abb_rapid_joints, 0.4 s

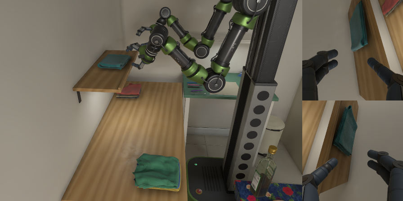R joints 12 11 125 25 -113 -35, 595 -182 506, 74 59 -33, 25 21 94, 60, tips 0 -39 146, 12 38 146, -12 38 147. L joints 9 11 125 25 -112 -34, 598 158 506, 73 -60 -32, -25 21 -95, 59, tips 0 39 146, 12 -37 146, -12 -37 146. Torso joints 843. Base. Camera 398 1243 891, 8 -86 -51, -100 -9 -1
T_ROB_R: MoveAbsJ [11.9,11.2,125.2,25.3,-113.2,-35.5], vmax, fine, tool0;
T_ROB_R: g_MoveTo 59.5;
T_ROB_R: Set_thumb [0.0,-39.0,145.7];
T_ROB_R: Set_index [11.5,37.7,146.5];
T_ROB_R: Set_middle [-11.5,37.6,146.5];
T_ROB_L: MoveAbsJ [8.8,11.4,124.8,24.7,-112.3,-34.2], vmax, fine, tool0;
T_ROB_L: g_MoveTo 59.2;
T_ROB_L: Set_thumb [0.0,38.9,145.6];
T_ROB_L: Set_index [11.5,-37.4,146.5];
T_ROB_L: Set_middle [-11.5,-37.5,146.4];
Set_torso [843.3];
Set_base [0.0,0.0,0.0];

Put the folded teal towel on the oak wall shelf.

T_ROB_R: MoveAbsJ [15.1,-4.4,139.1,24.3,-108.4,-32.7], vmax, fine, tool0;
T_ROB_R: g_MoveTo 60.0;
T_ROB_R: Set_thumb [0.0,-39.3,145.7];
T_ROB_R: Set_index [11.5,38.4,146.3];
T_ROB_R: Set_middle [-11.5,38.0,146.6];
T_ROB_L: MoveAbsJ [11.9,-4.3,139.0,23.2,-107.6,-31.6], vmax, fine, tool0;
T_ROB_L: g_MoveTo 59.4;
T_ROB_L: Set_thumb [0.0,39.2,145.6];
T_ROB_L: Set_index [11.5,-37.6,146.4];
T_ROB_L: Set_middle [-11.5,-37.9,146.5];
